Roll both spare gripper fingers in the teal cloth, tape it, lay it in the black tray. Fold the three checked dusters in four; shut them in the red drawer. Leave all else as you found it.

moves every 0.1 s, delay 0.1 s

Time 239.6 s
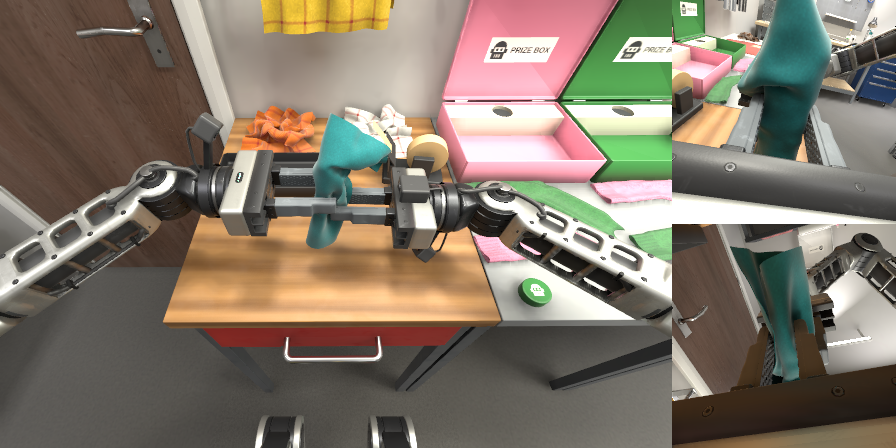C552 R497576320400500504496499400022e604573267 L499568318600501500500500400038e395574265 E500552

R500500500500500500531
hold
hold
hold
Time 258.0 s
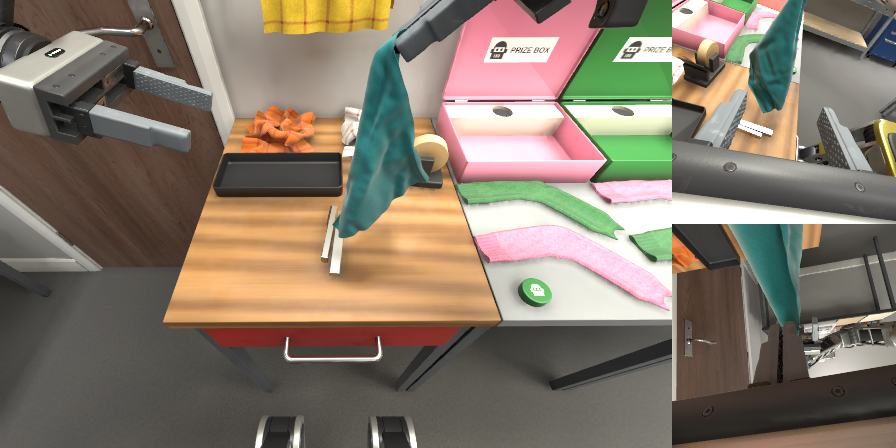C552 R513527322425566499505505400002e609520285 L465542318594534500503492400070e375544260 E500552

hold
hold
hold
hold
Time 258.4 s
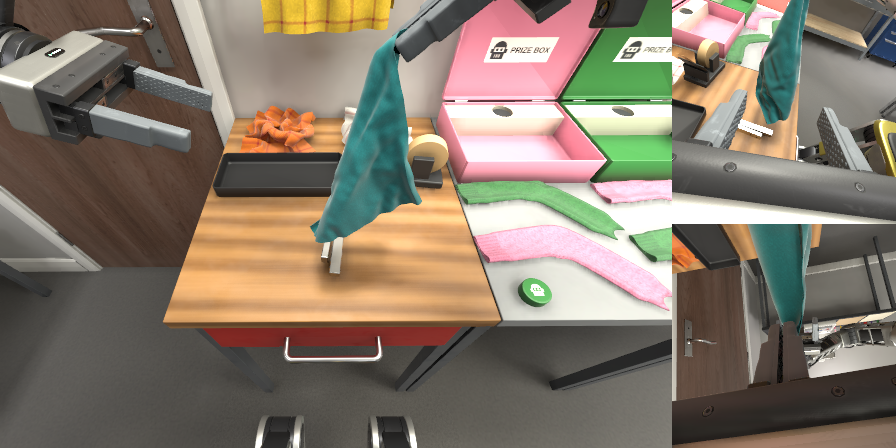C552 R513527322425566499505505400002e609520285 L465542318594534500503492400070e375544260 E500552

hold
hold
hold
hold
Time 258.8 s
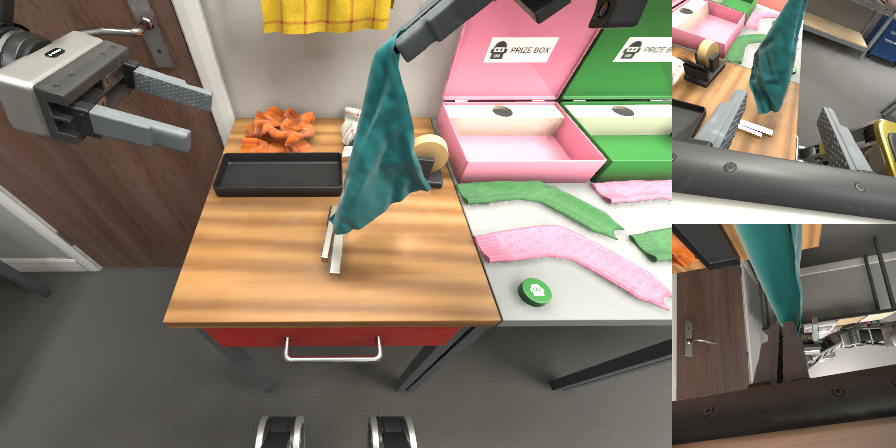C552 R513527322425566499505505400002e609520285 L465542318594534500503492400070e375544260 E500552

hold
hold
hold
hold
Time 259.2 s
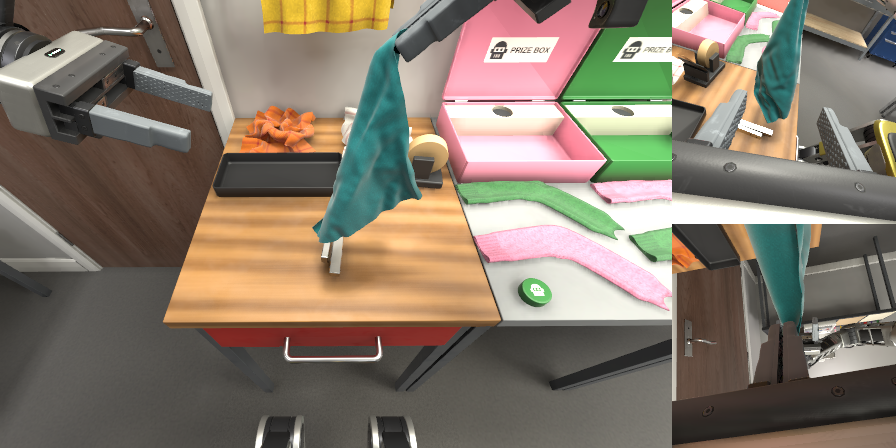C552 R513527322425566499505505400002e609520285 L465542318594534500503492400070e375544260 E500552

hold
hold
hold
hold
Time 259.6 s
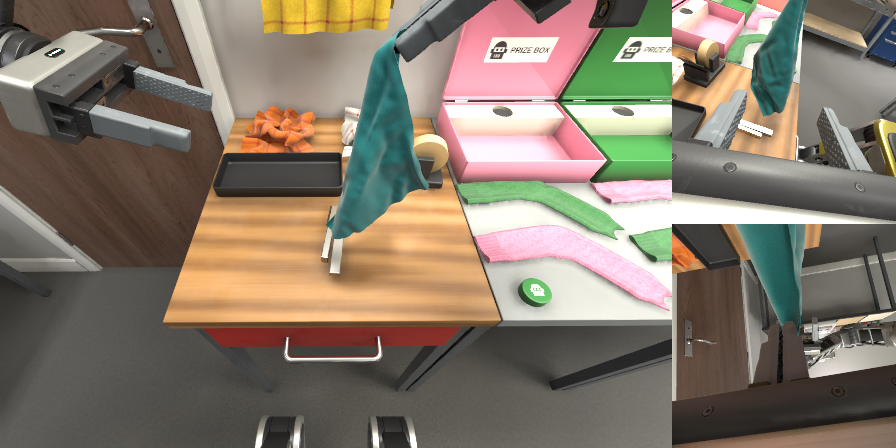C552 R513527322425566499505505400002e609520285 L465542318594534500503492400070e375544260 E500552

hold
hold
hold
hold
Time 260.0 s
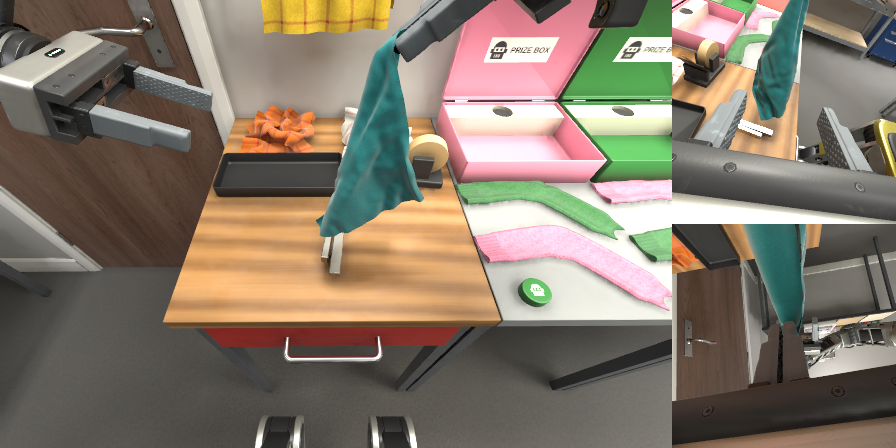C552 R513527322425566499505505400002e609520285 L465542318594534500503492400070e375544260 E500552

hold
hold
hold
hold
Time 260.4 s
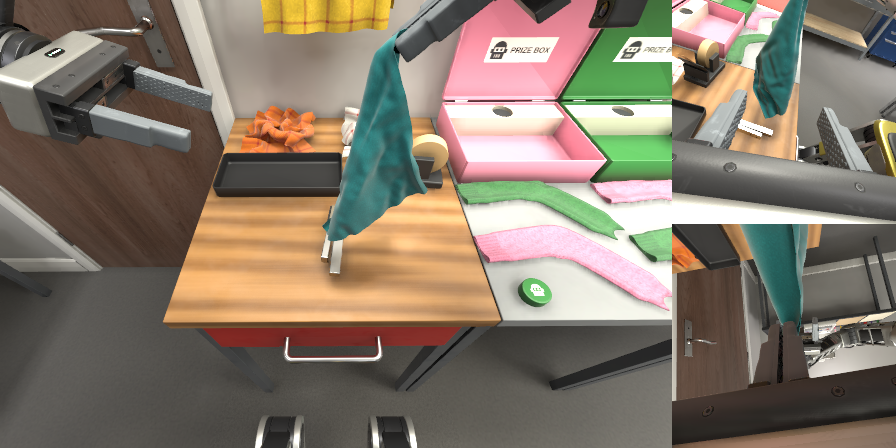C552 R513527322425566499505505400002e609520285 L465542318594534500503492400070e375544260 E500552

R508500500501500499500 L506515503501501507490
R516499499 L512529504502502514500
R520499498500500499500 L515534505503502516500e508501518
R520500497 L513533504503502516500
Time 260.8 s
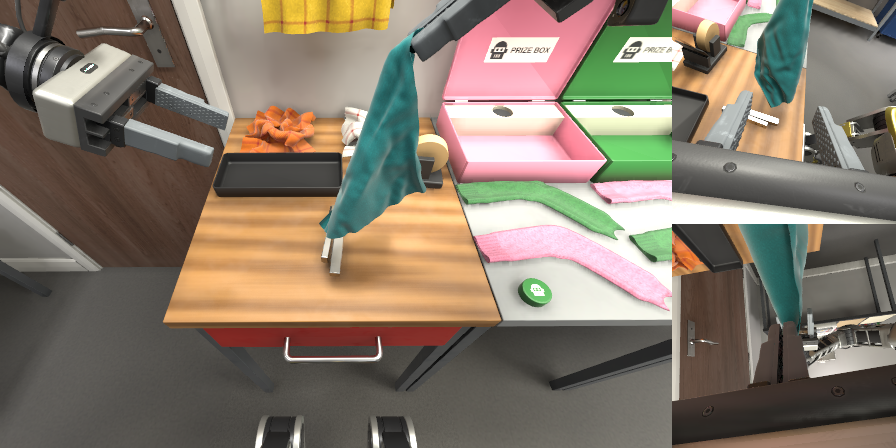C552 R517527321426567500505506400002e610520283 L468550319589546499502494400060e377545263 E500552

R519499498500500498500 L512533504503501516500
R519499498 L513533505502501517500
R519499498 L513533505502502517500
R520500498500500499500 L512533505503502516500
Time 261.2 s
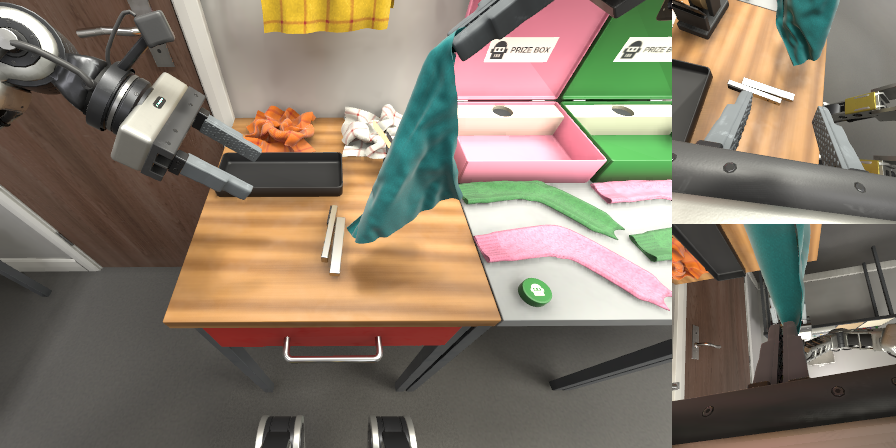C552 R526526320427568500505505400002e614521279 L474565321575566499500498400060e382546272 E500552

R519500498500500498500 L513532504503502516500
R518499498 L514530504503502516500
R517499499500499499500 L518528505502502516500
R516500499 L521525505501502516500
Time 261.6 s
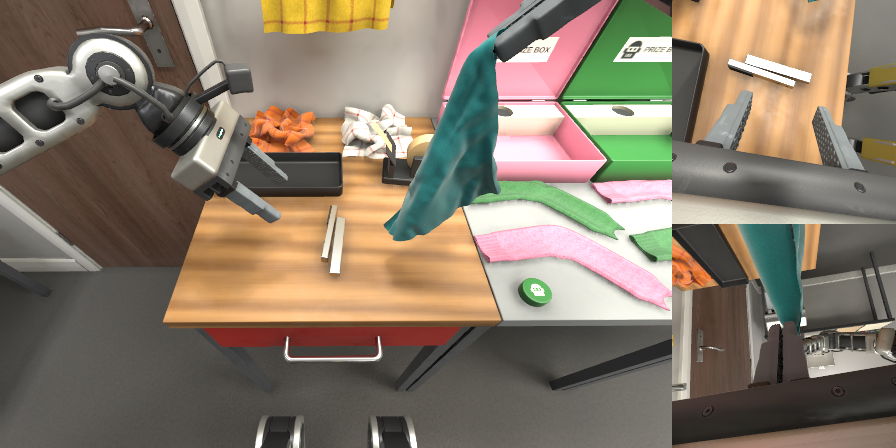C552 R534526320428569500505505400002e617521274 L480578323557582500497502400060e389548281 E500552

R515501499500500499500 L523523504501502517500
R515500499 L524522504501502517500
R515500499 L525522504501502516500
R515500499 L525522504501502516500
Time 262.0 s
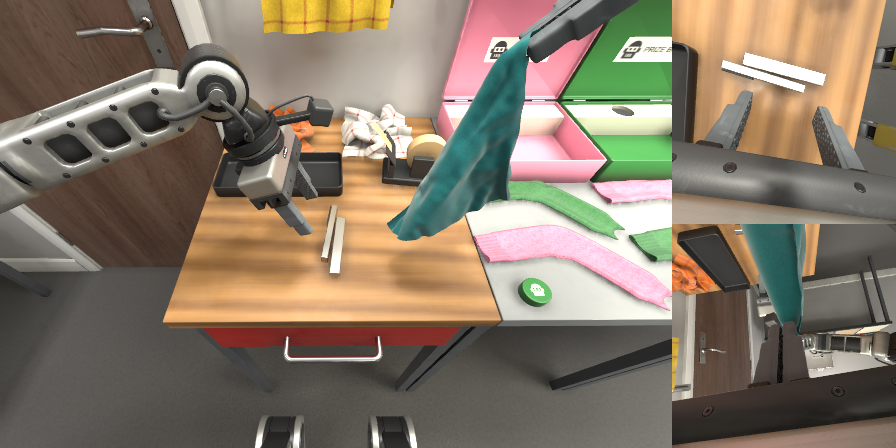C552 R541526319429570500505505400002e620522271 L490588325535594499493502400060e404549294 E500552

R515500499500500499500 L525521504501502516500
R515500499 L524521504501502516500
R513499499 L522520504501502516500
R512500499 L519519503501502515500
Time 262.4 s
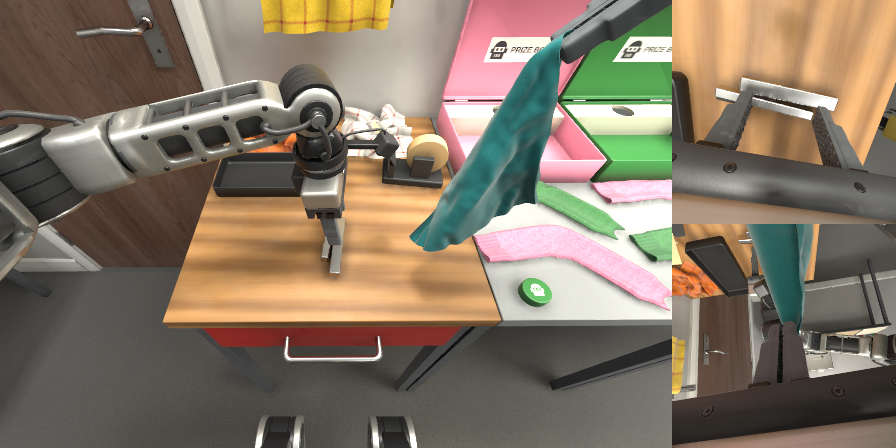C552 R547526319429571500505505400002e621522267 L501598327511599499490500401060e424548303 E500552

R509500499 L514516502501501509500
R505500499 L509514501
R502500500 L504514500
L502513500
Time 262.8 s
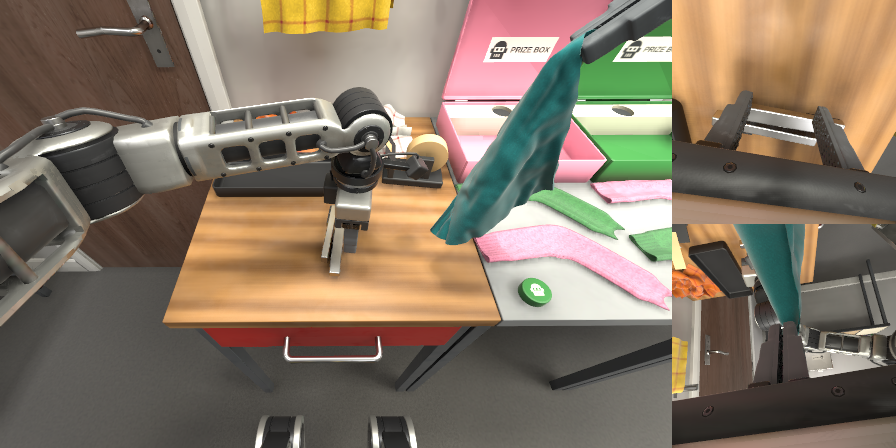C552 R550526318429571500505505400002e622523265 L506605328499600500488500401060e437548306 E500552

R501500500 L501512500
R501500500 L501511500
L501507500
hold
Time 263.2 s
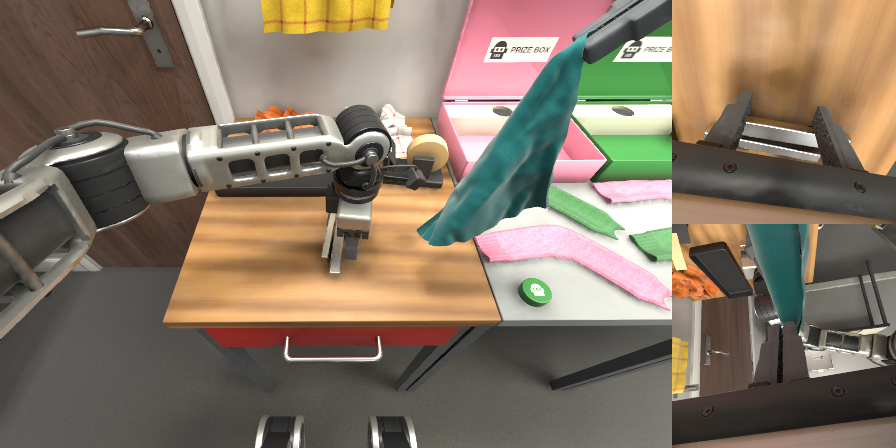C552 R551526318429571500505505400002e622523265 L507610328500600500488500401060e438551305 E500552

hold
hold
L497500500
L494500501
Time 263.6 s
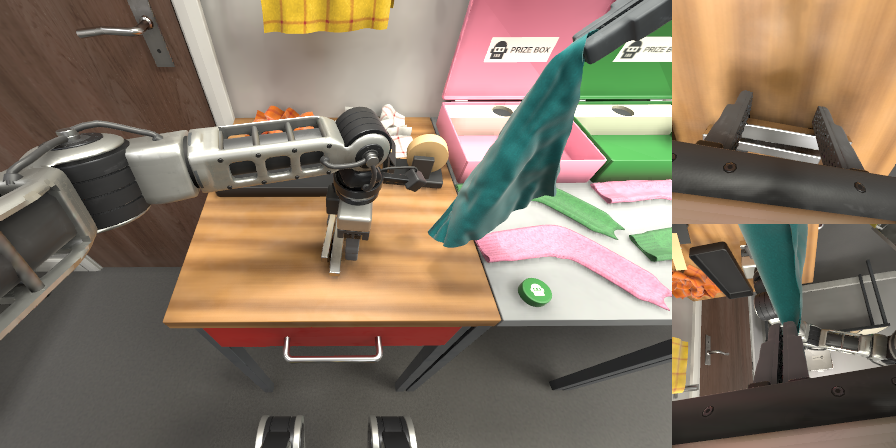C552 R551526318429571500505505400002e622523265 L507610328500600500488500401060e438551305 E500552

L492499501500501500500
L491499501
L487499501
L484500500
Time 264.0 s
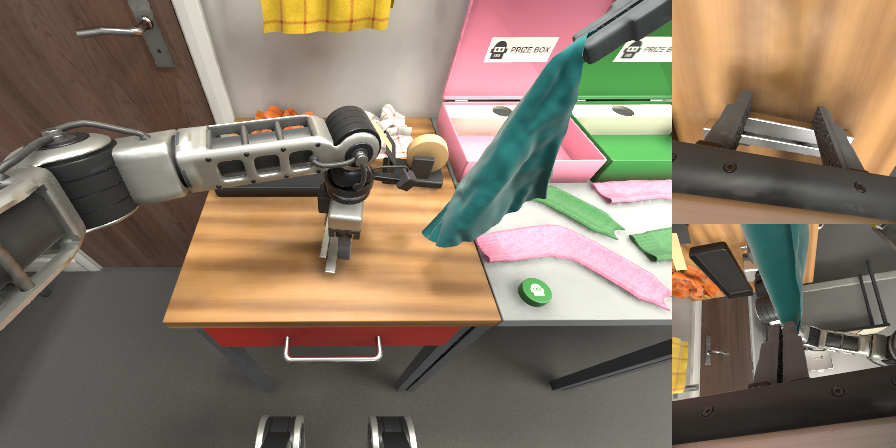C552 R551526318429571500505505400002e622523265 L502610328500600500487500401060e434551304 E500552

L481500501
L480500501
L480500501
L480500500
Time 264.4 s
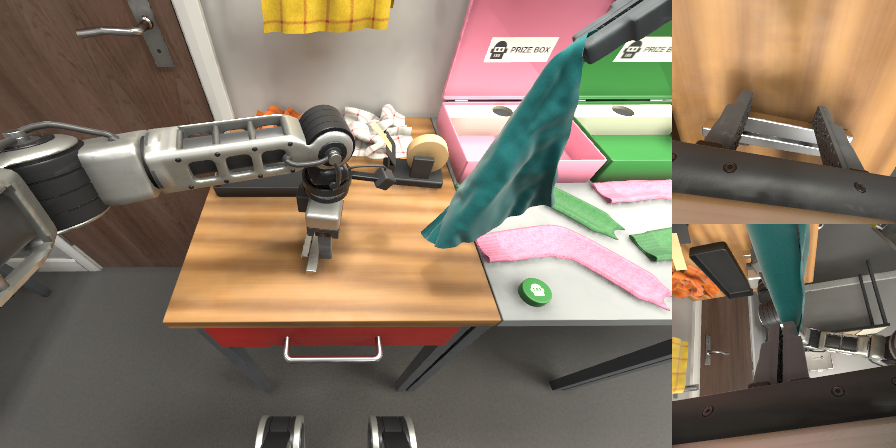C552 R551526318429571500505505400002e622523265 L495610328500600500487500401060e428550303 E500552

L480500500
L480500501
L480501501
L480501501
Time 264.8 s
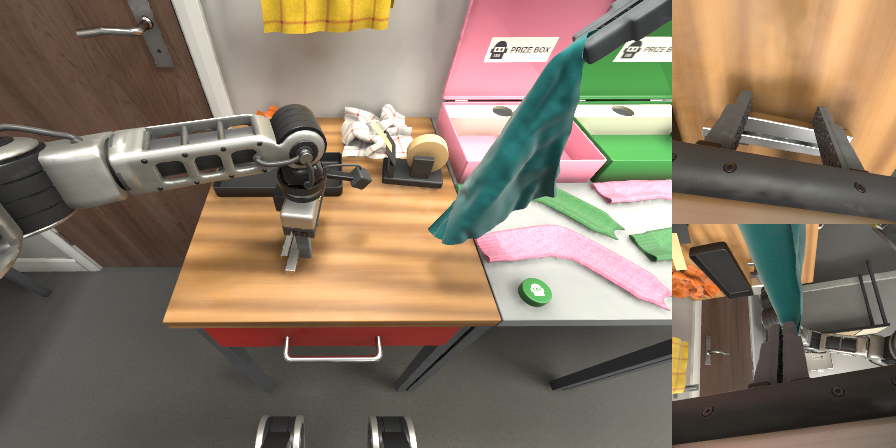C552 R551526318429571500505505400002e622523265 L485610329500600500487500401060e418550301 E500552

L480500500
L480500500
L480500501
L480500501
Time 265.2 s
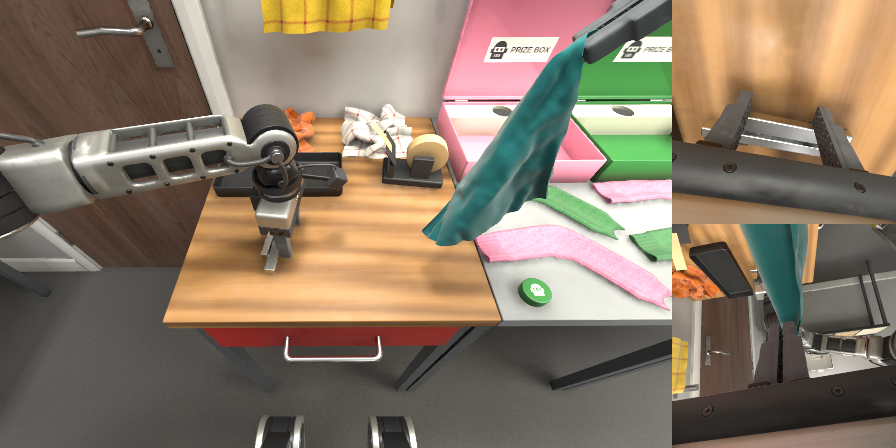C552 R551526318429571500505505400002e622523265 L476610329500600500488500401060e411549298 E500552

L480500501
L480500501
L480500501
L480500501
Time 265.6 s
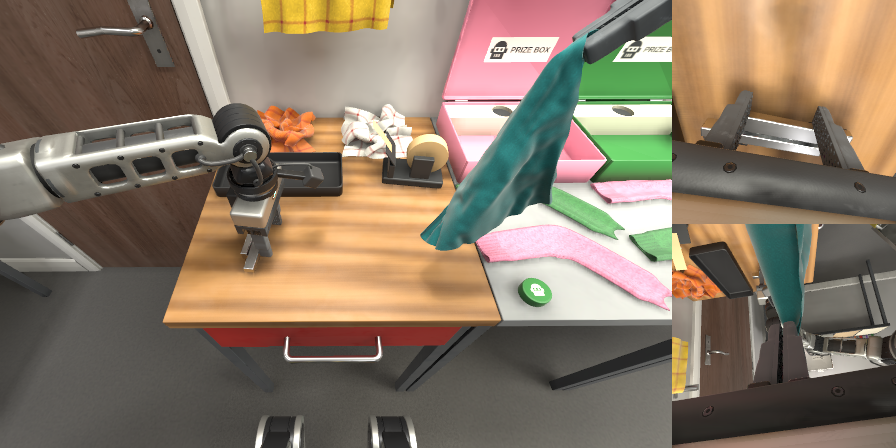C552 R551526318429571500505505400002e622523265 L469610329500600500488500401060e406548295 E500552

L480500501
L481500500
L488500500
hold
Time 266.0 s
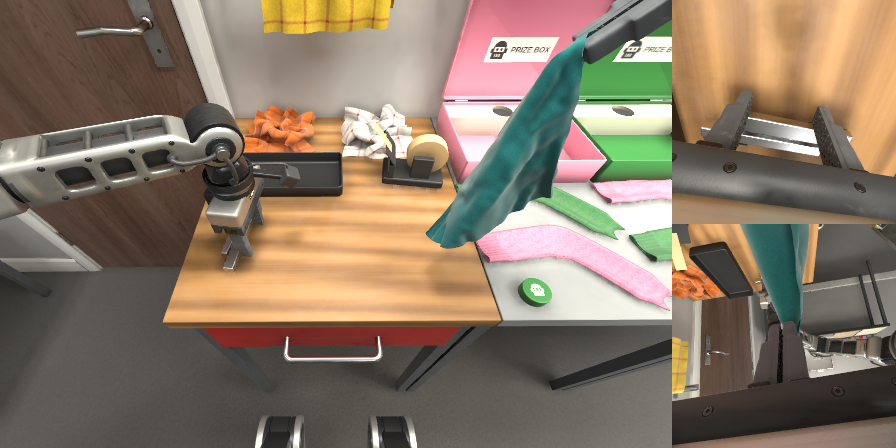C552 R551526318429571500505505400002e622523265 L460610329500600500488500401060e400547292 E500552

hold
hold
hold
hold
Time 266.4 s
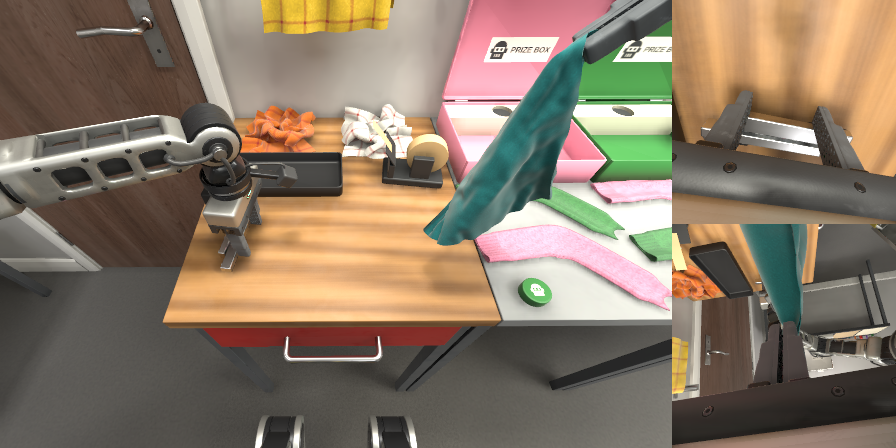C552 R551526318429571500505505400002e622523265 L460610329500600500488500401060e399547291 E500552

hold
hold
hold
hold
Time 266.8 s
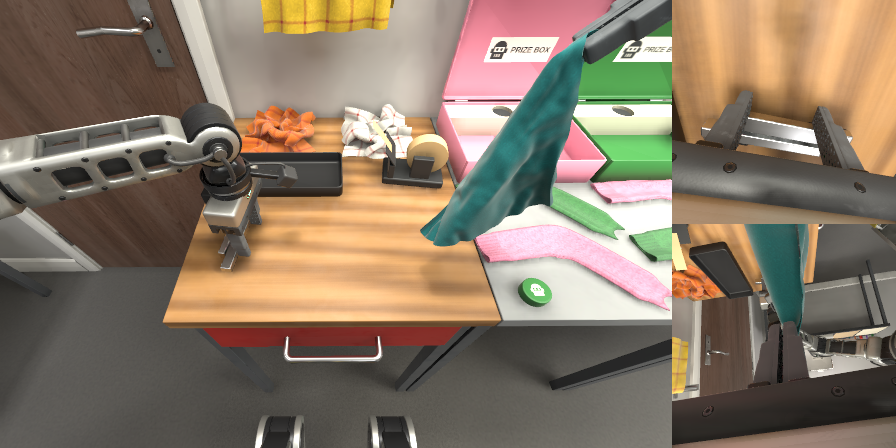C552 R551526318429571500505505400002e622523265 L460610329500600500488500401060e399547291 E500552

hold
hold
hold
hold
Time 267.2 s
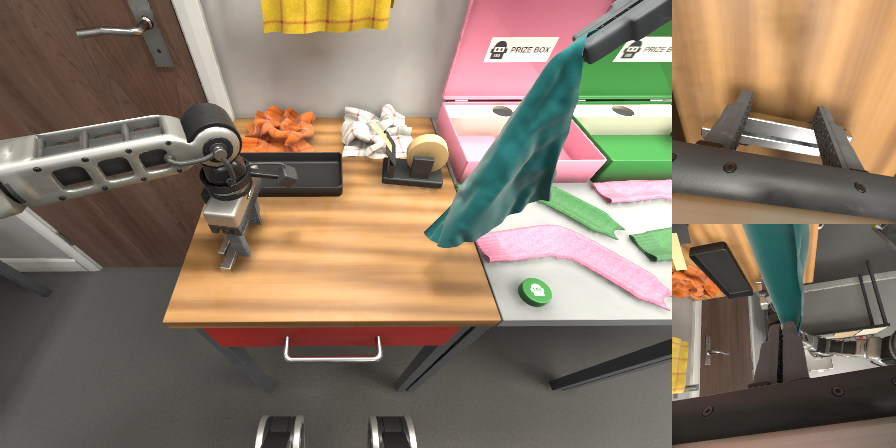C552 R551526318429571500505505400002e622523265 L460610329500600500488500401060e399547291 E500552

hold
hold
hold
hold
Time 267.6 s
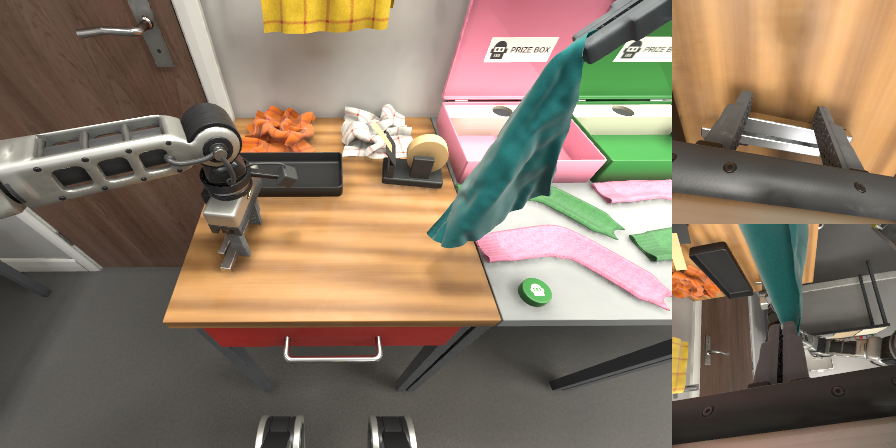C552 R551526318429571500505505400002e622523265 L460610329500600500488500401060e399547291 E500552

hold
hold
hold
hold
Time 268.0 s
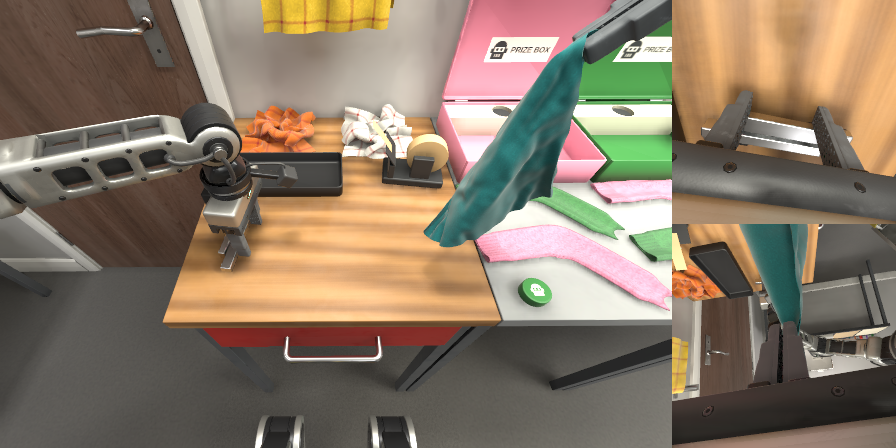C552 R551526318429571500505505400002e622523265 L460610329500600500488500401060e399547291 E500552

hold
hold
hold
hold
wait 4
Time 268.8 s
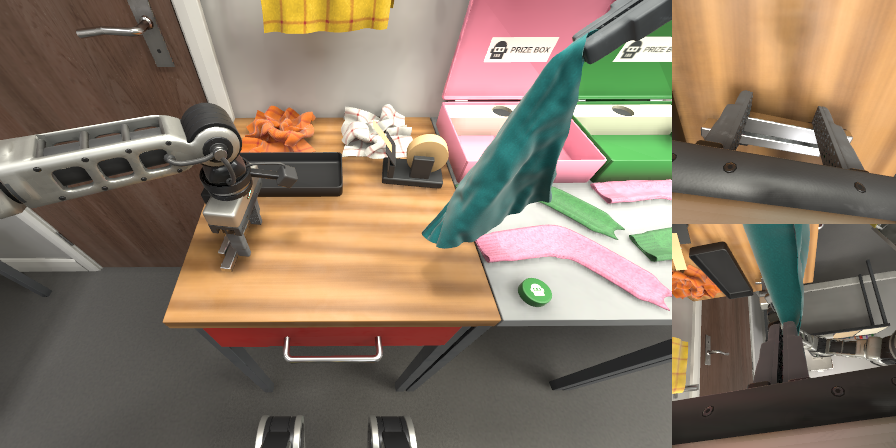C552 R551526318429571500505505400002e622523265 L460610329500600500488500401060e399547291 E500552

hold
hold
hold
hold
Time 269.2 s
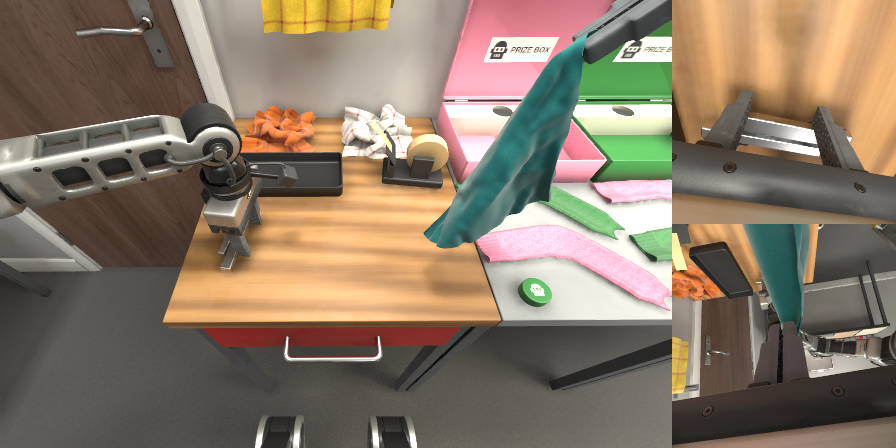C552 R551526318429571500505505400002e622523265 L460610329500600500488500401060e399547291 E500552

hold
hold
hold
hold
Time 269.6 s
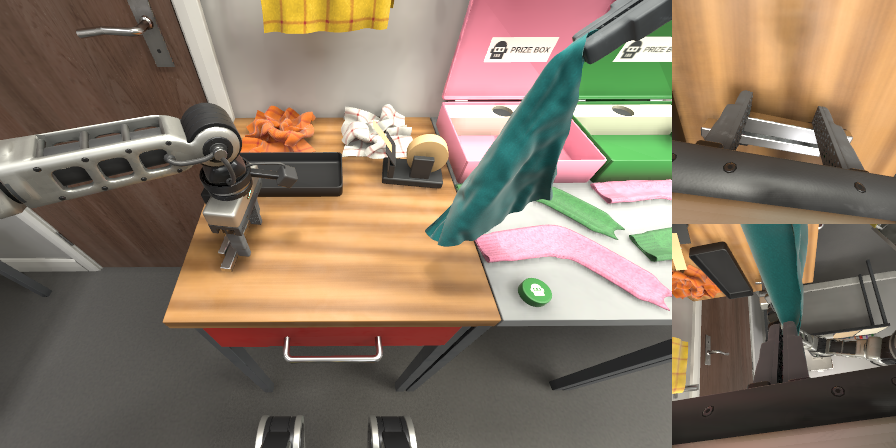C552 R551526318429571500505505400002e622523265 L460610329500600500488500401060e399547291 E500552

hold
L501499500
L501497500
L501496500
L501497500500499500500
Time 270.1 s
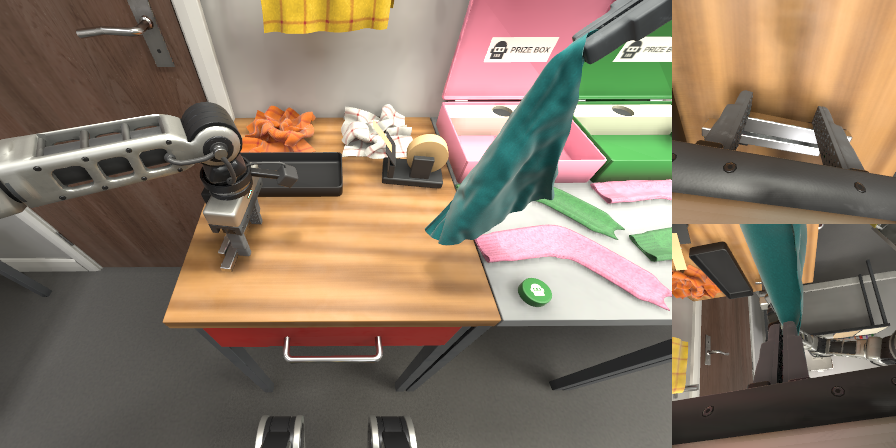C552 R551526318429571500505505400002e622523265 L460609329500600500488500401060e399547291 E500552

L501496500
L499495500
L496497500
L494499501
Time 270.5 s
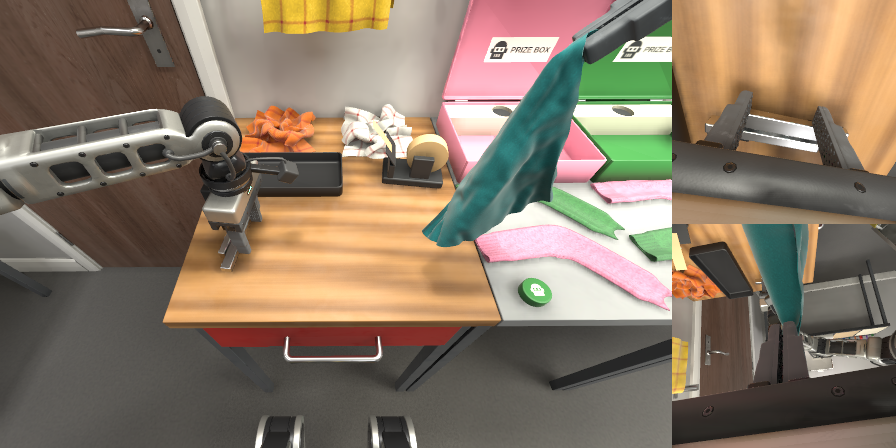C552 R551526318429571500505505400002e622523265 L460607329500600500488500401060e399546291 E500552

L493500501
L492500501
L492500501
L492500501
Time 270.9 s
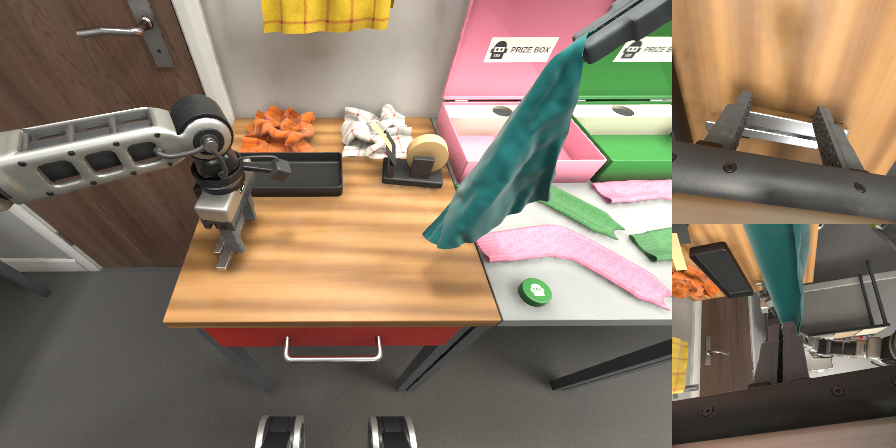C552 R551526318429571500505505400002e622523265 L458607330500600500488500401060e398545290 E500552

L492500501
L493500501
L493500501
L493499501
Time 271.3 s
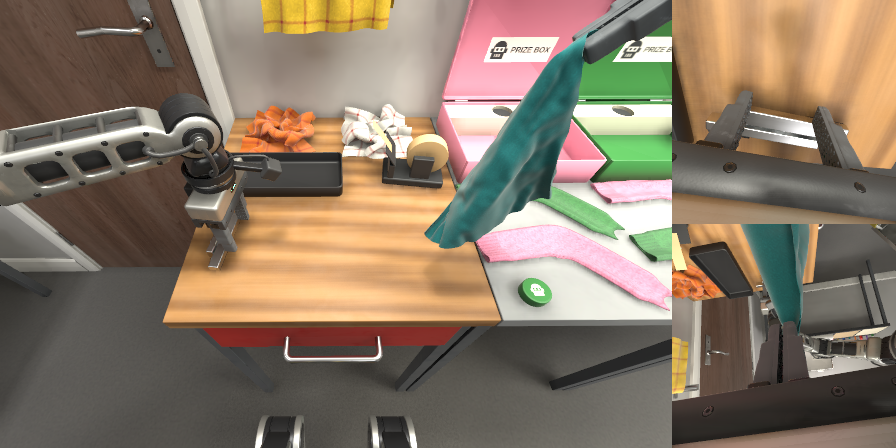C552 R551526318429571500505505400002e622523265 L454607330500600500488500401060e396545289 E500552

L497493500
L502486499
L504482498
L504483498
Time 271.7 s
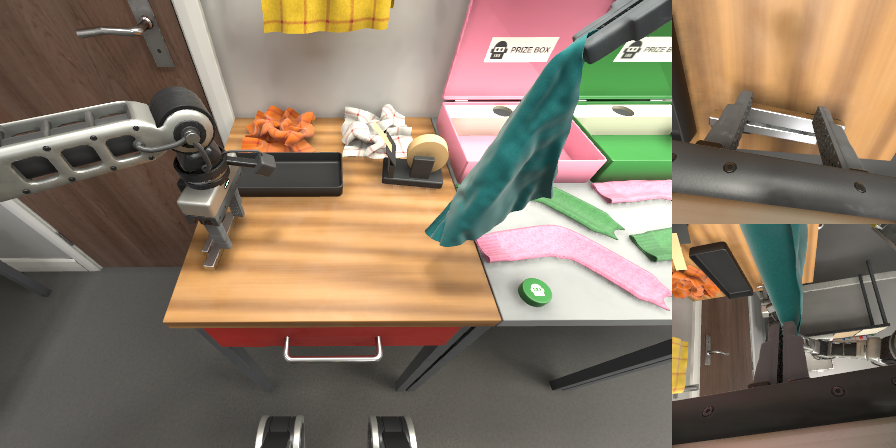C552 R551526318429571500505505400002e622523265 L453604330500600500488500401060e395544288 E500552

L502490499
hold
hold
L500500500
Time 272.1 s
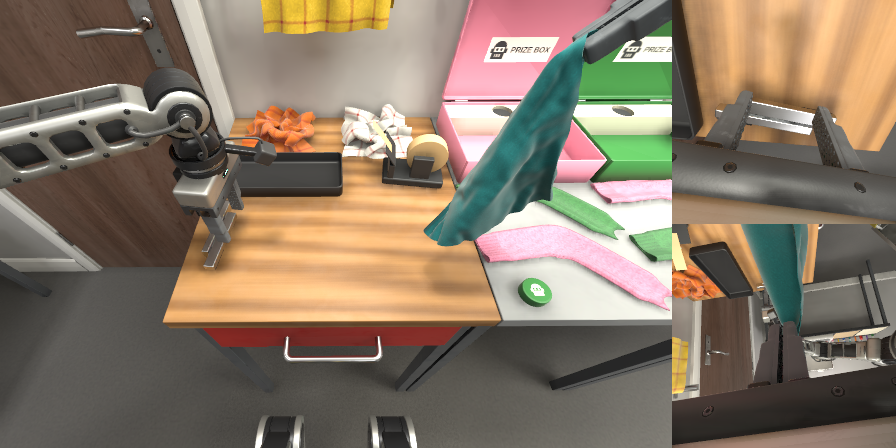C552 R551526318429571500505505400002e622523265 L454599330500600500488500401060e395542289 E500552

R498500500 L503498499499500496480
R494500500 L507494498499499489500
R491500499 L510492497499498484500
R491500499 L511490497499498483500
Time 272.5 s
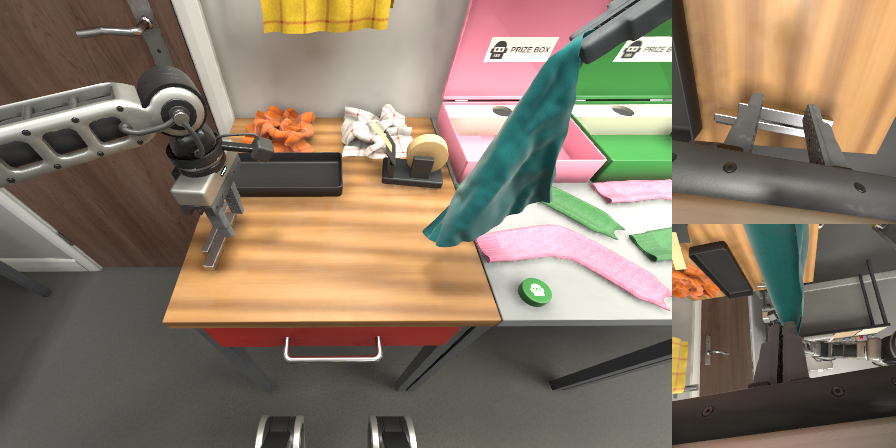C552 R550526318429571500505505400002e622523265 L455598329507600499489500401040e393542287 E500552

R491500500 L512490497499498483500
R491500500 L512490497500498482500
R491500500 L511490496500498482500
R491500500 L511489497499499482500
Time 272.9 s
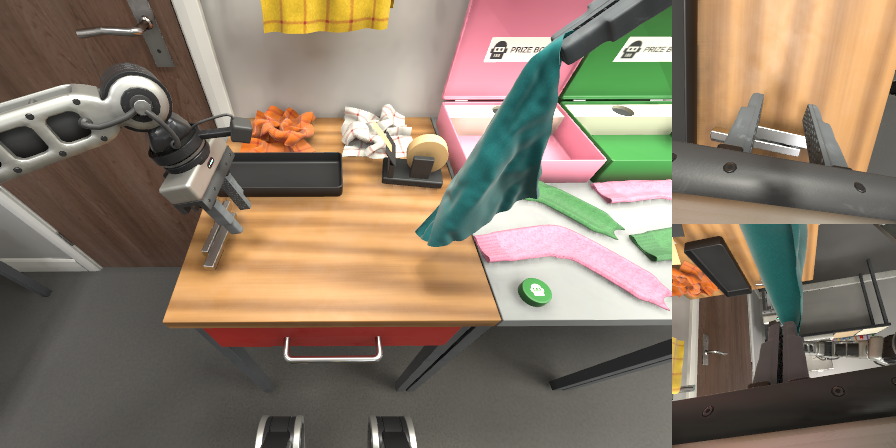C552 R546526318429571500505505400002e621522267 L461594328533594499492502400040e388544281 E500552

R491501500 L512489497499499483500
R491501500 L511489497499498483500
R491500500 L511489497499498482500
R491499500 L512489497499498482500
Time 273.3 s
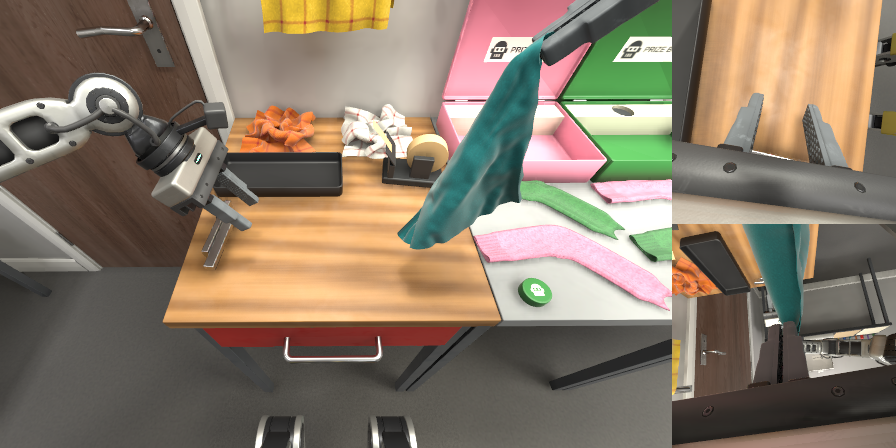C552 R542526318429571500505505400002e620522269 L465589326556583499495502400040e384546275 E500552

R490500500 L513491497499498483500
R489500499 L516492496499499483500
R489500499 L517493496499500484500
R489500500 L518494495499500484500
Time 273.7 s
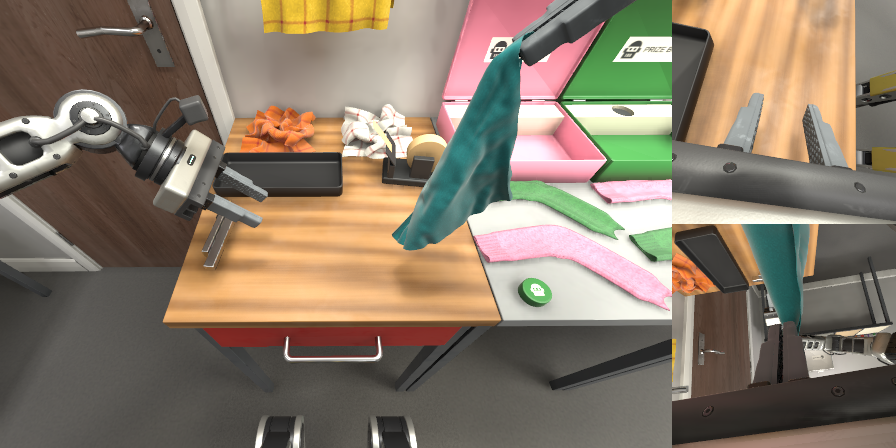C552 R537526318429571500505505400002e619522271 L471585325576565499498502400040e382549271 E500552

R489500500 L519495495499499484500
R488500500 L519495495499499484500
R488500500 L519494495500500483500e504513496
R489500500 L518494496500500483500e505515496
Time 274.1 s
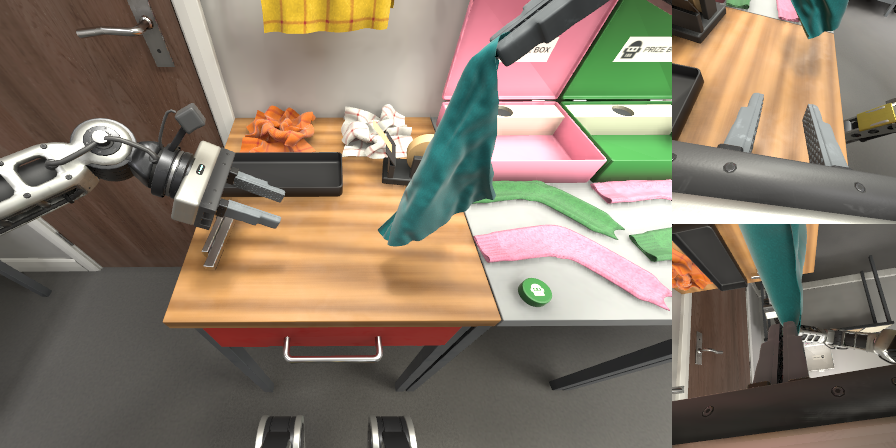C552 R532526318429571500505505400002e617521274 L479583323589546499499500400040e383555269 E500552

R489500500 L517494496499499484500e507519495
R488500500 L518494495499499484500
R491500500 L513495497499499487500
R496500500 L506498498
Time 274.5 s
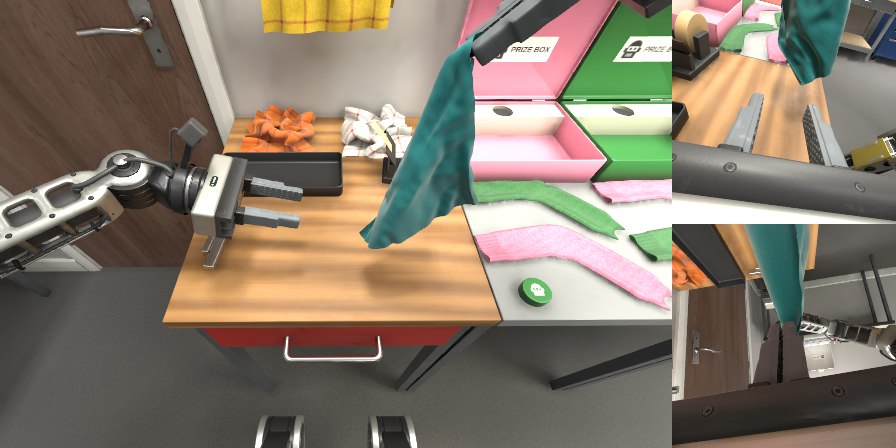C552 R527526318429571500505505400002e615521278 L488580321598520500500500400040e387564266 E500552

hold
hold
hold
hold
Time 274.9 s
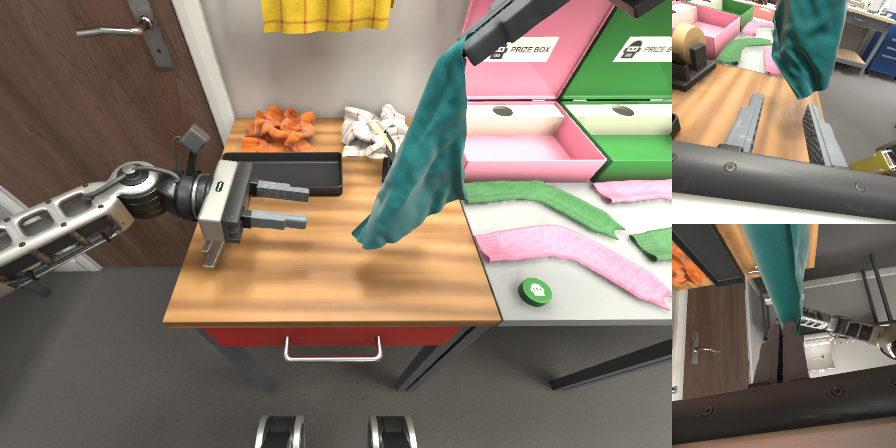C552 R526526318429571500505505400002e615521278 L489579320599517500500499400040e387565266 E500552

hold
hold
hold
hold
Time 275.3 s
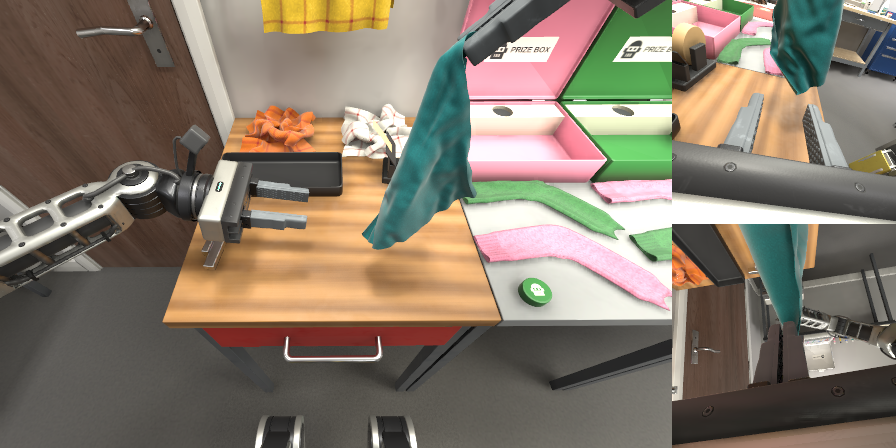C552 R526526318429571500505505400002e615521278 L489579320598517500500499400040e387565266 E500552

hold
hold
hold
hold
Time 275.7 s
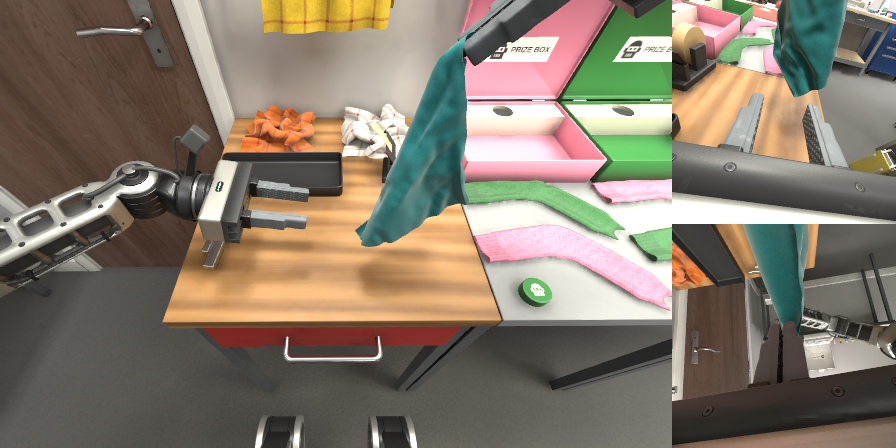C552 R526526318429571500505505400002e615521278 L489579320598517500500499400040e387565266 E500552

hold
hold
hold
hold
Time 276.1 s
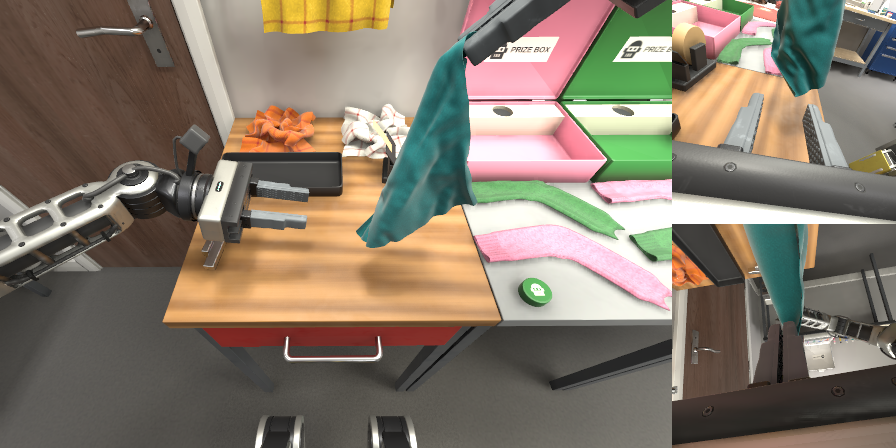C552 R526526318429571500505505400002e615521278 L489579320598517500500499400040e387565266 E500552

hold
hold
hold
hold
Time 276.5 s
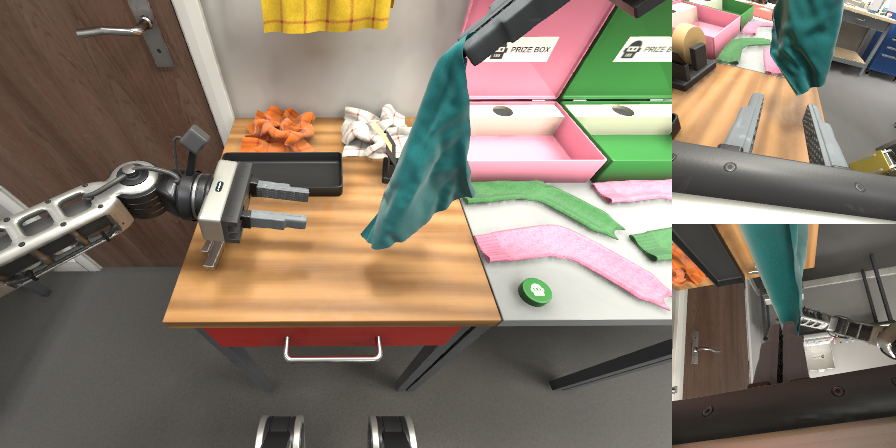C552 R526526318429571500505505400002e615521278 L489579320598517500500499400040e387565266 E500552

hold
hold
hold
hold
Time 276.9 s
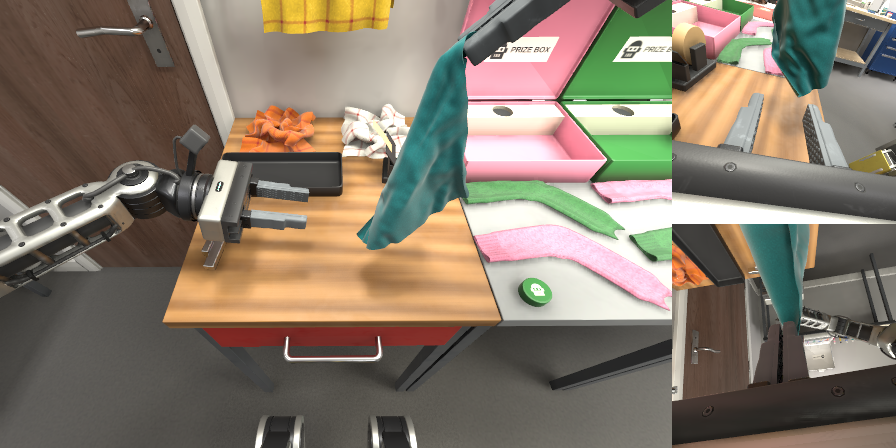C552 R526526318429571500505505400002e615521278 L489579320598517500500499400040e387565266 E500552

hold
hold
hold
hold
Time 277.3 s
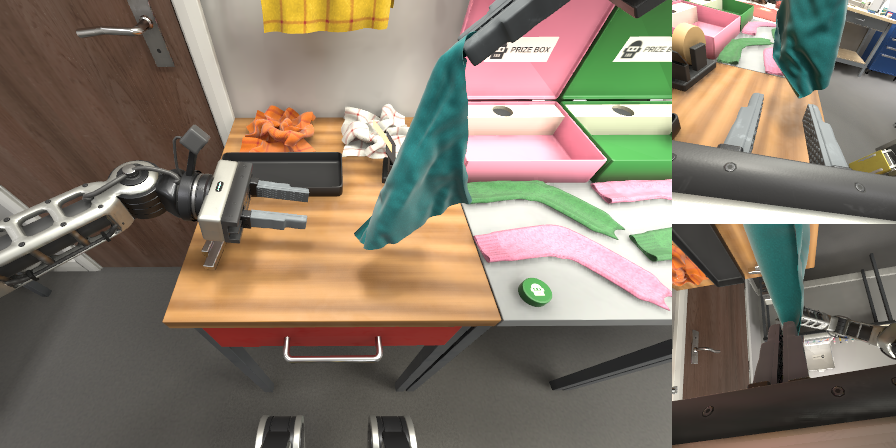C552 R526526318429571500505505400002e615521278 L489579320598517500500499400040e387565266 E500552

hold
hold
hold
hold
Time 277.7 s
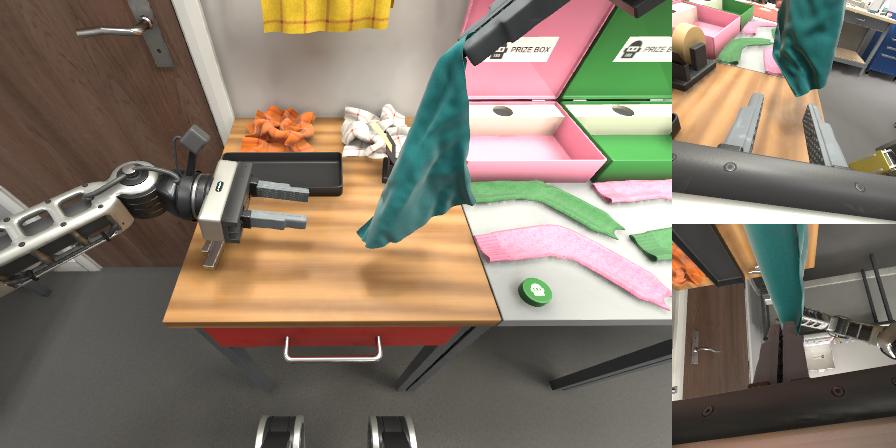C552 R526526318429571500505505400002e615521278 L489579320598517500500499400040e387565266 E500552

hold
hold
hold
hold
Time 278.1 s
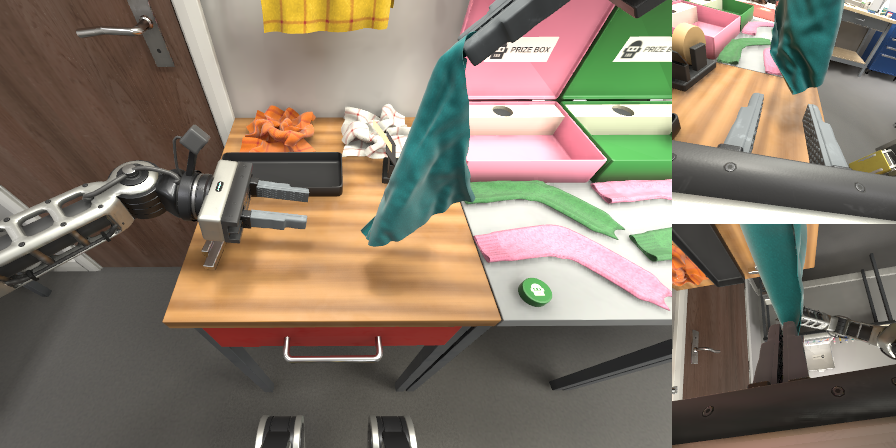C552 R526526318429571500505505400002e615521278 L489579320598517500500499400040e387565266 E500552

hold
hold
hold
R500500500504496500500
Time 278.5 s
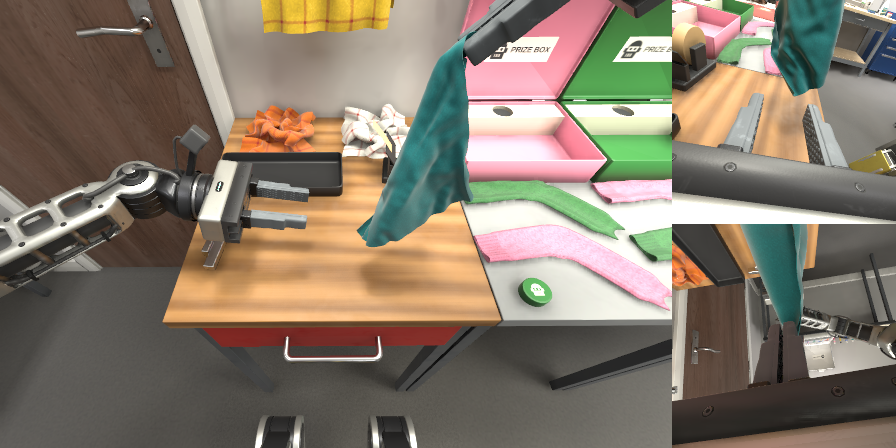C552 R526526318429571500505505400002e615521278 L489579320598517500500499400040e387565266 E500552

R500500500509491500500
R500500500514486500500
R500500500518482500500
R500500500522478500500
